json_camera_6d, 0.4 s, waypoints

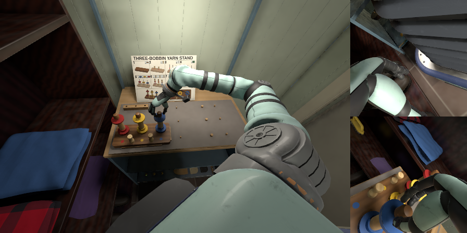R -73 -14 569, -4 63 77, -95 22 -23, 26, tips 12 20 104, 20 56 105, 5 61 105. L -245 770 614, 1 82 57, 14 56 -82, 81, tips 13 10 103, 18 -89 104, 3 -90 105. Base. Head -36 48. Camera 1437, 3 -63 -77
{"right": {"position": [-0.073, -0.014, 0.569], "rotation": [0.315, 0.742, -0.591, -0.948, 0.220, -0.230], "gripper": 0.026, "thumb": [0.012, 0.020, 0.104], "index": [0.020, 0.056, 0.105], "middle": [0.005, 0.061, 0.105]}, "left": {"position": [-0.245, 0.770, 0.614], "rotation": [0.990, -0.087, 0.114, 0.144, 0.559, -0.817], "gripper": 0.081, "thumb": [0.013, 0.010, 0.103], "index": [0.018, -0.089, 0.104], "middle": [0.003, -0.090, 0.105]}, "base": [0.000, 0.000, 0.000], "head": [-0.621, 0.836]}

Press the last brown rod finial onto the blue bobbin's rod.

{"right": {"position": [-0.055, -0.057, 0.534], "rotation": [0.326, 0.740, -0.588, -0.944, 0.229, -0.236], "gripper": 0.042, "thumb": [0.012, 0.012, 0.104], "index": [0.020, 0.066, 0.105], "middle": [0.005, 0.067, 0.105]}, "left": {"position": [-0.245, 0.770, 0.614], "rotation": [0.990, -0.094, 0.108, 0.142, 0.559, -0.817], "gripper": 0.081, "thumb": [0.013, 0.010, 0.103], "index": [0.018, -0.089, 0.104], "middle": [0.003, -0.090, 0.105]}, "base": [0.000, 0.000, 0.000], "head": [-0.620, 0.836]}
